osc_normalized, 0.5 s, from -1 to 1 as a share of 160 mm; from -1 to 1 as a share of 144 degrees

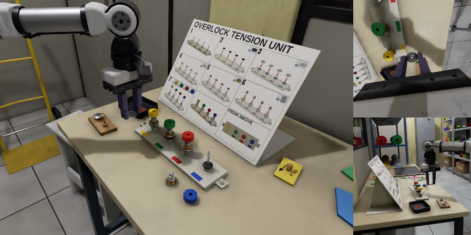R 723 139 98, 0 0 -100, -99 -15 0, 29. Camera 478 -341 417, 54 65 -54, 78 -62 3

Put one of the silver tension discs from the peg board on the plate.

[0.248, -0.654, 0.001, 0.002, 0.002, 0.036, 0.55]
